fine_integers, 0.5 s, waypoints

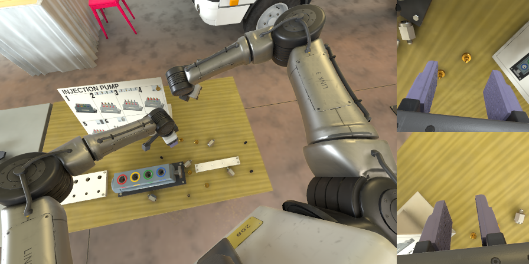R 553 -240 267, 24 -42 -87, -86 -50 0, 33. L 468 -53 158, -1 1 -100, 100 -1 -1, 59. Base. Camera 207 -33 788, 31 -22 -93, -57 -82 0
55275,-24039,26711,24462,-14029,6330,3254,46770,-5279,15753,-22303,-22012,9,5877,0,0,0

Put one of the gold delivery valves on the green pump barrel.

55279,-24028,26729,24471,-14031,6334,3254,48508,-10488,5386,-22336,-22052,-19,5877,-18,5,1
